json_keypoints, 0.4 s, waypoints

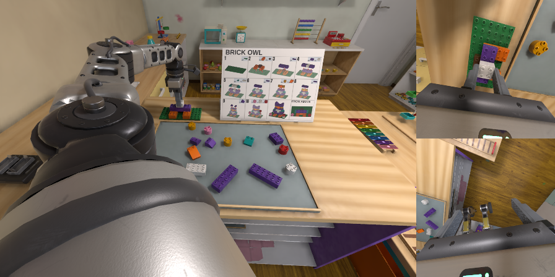R 495 -220 340, 0 0 -100, 0 -100 0, 110. L 298 709 68, 0 0 -100, -54 -84 0, 31. Base. Head 60 43. Camera 81 71 454, 36 63 -68, 87 -50 0
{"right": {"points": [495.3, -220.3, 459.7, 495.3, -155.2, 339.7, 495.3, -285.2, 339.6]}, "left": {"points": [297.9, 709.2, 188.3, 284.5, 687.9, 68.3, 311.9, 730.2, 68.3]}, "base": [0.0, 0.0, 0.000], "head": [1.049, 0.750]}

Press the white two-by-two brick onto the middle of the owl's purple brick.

{"right": {"points": [495.3, -220.0, 459.7, 495.3, -154.9, 339.8, 495.3, -284.9, 339.7]}, "left": {"points": [296.7, 708.2, 179.7, 291.5, 699.6, 59.7, 302.3, 716.4, 59.7]}}
